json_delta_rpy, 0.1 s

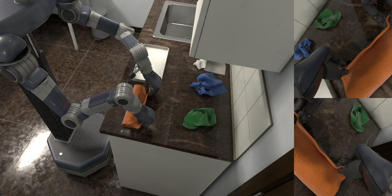R 547 -161 937, -19 -5 -98, 94 27 -19, 0, tips 14 37 125, 24 48 125, 5 49 127, -11 43 56, -22 42 51. L 542 20 938, -19 4 -98, -95 24 19, 0, tips 15 -38 126, 21 -52 126, 4 -48 126, -13 -48 122, -28 -49 109. Base. Camera 658 -655 1761, -11 61 -79, 97 23 3

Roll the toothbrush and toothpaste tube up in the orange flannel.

{"right": {"position": {"x": 0.4, "y": -0.1, "z": -0.5}, "rotation": {"roll": 0.0, "pitch": 0.2, "yaw": 0.0}}, "left": {"position": {"x": 0.7, "y": 0.1, "z": -1.2}, "rotation": {"roll": 0.1, "pitch": 0.2, "yaw": 0.0}}}
